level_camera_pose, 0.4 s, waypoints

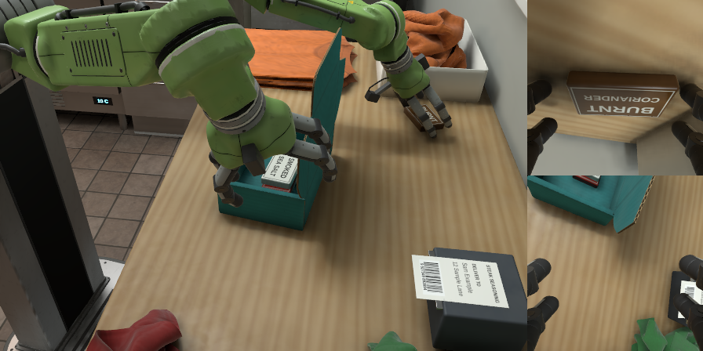R 18 403 505, 29 87 40, 95 -32 1, 105, tips 18 -60 147, 18 61 146, -18 60 147, -18 -60 147. L 348 589 952, 54 83 13, -24 1 97, 105, tips 18 61 146, 18 -60 147, -18 -60 147, -18 60 147. Base. Camera 613, 0 63 78, 100 0 0
R504601376529587540595468501105t500500500i500500500m500500500r500500500 L587647488554583513476501597105t500500500i500500500m500500500r500500500 B500500500

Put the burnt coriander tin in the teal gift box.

L587647488554583514476500597076t500486500i500517500m500517500r500483500
